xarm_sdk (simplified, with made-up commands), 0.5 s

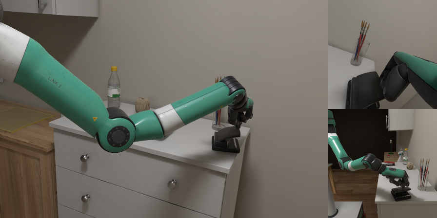R 760 -464 93, 35 0 -94, 90 -29 33, 0, tips 29 54 100, 26 59 153, 9 54 93. Camera -312 -610 467, 88 38 -30, 41 -91 6
arm.set_servo_cartesian([760.0, -463.6, 93.4, 160.4, -5.8, 74.4])
arm.set_gripper_position(0)
arm.move_thumb(29.5, 54.2, 99.9)
arm.move_index(25.9, 58.8, 153.4)
arm.move_middle(8.6, 54.2, 92.8)

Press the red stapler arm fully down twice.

arm.set_servo_cartesian([749.8, -388.7, 161.7, 160.6, -6.0, 79.1])
arm.move_thumb(29.5, 55.1, 99.8)
arm.move_index(25.9, 59.8, 153.4)
arm.move_middle(8.7, 54.1, 93.1)
